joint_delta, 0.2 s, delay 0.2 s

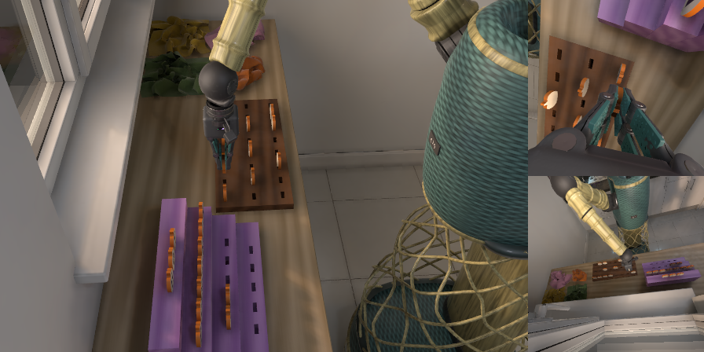R joints 137 16 24 114 -48 -39 140, 669 -134 127, 0 -1 -100, 100 -2 0, 7. Torso joints 664. Camera 669 877 1026, -7 -72 -69, -100 9 1

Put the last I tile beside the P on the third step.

R480421563464541493552493
